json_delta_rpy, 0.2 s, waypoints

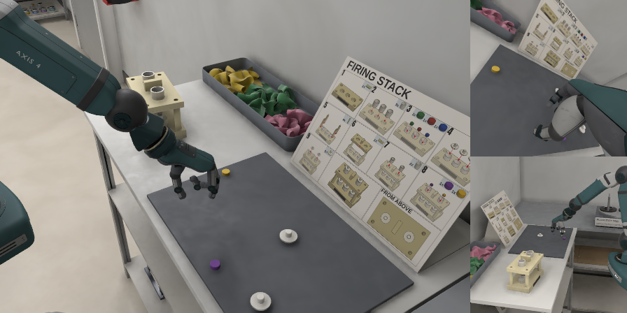R 384 -337 94, 0 0 -100, 66 -75 0, 29, tips 15 17 124, 15 77 126, 6 43 74. Base. Camera -92 -845 688, 62 52 -59, 65 -76 0

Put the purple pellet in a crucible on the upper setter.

{"arm": {"position": {"x": -31.9, "y": -50.8, "z": -16.1}, "rotation": {"roll": -0.7, "pitch": 0.0, "yaw": -6.5}, "thumb": {"thumb_x": -0.1, "thumb_y": -0.3, "thumb_z": 0.2}, "index": {"index_x": 0.0, "index_y": -0.3, "index_z": 0.0}, "middle": {"middle_x": 0.0, "middle_y": 0.2, "middle_z": -0.4}}, "base": {"forward": 0.2, "left": 0.0, "turn_left": 0.0}}
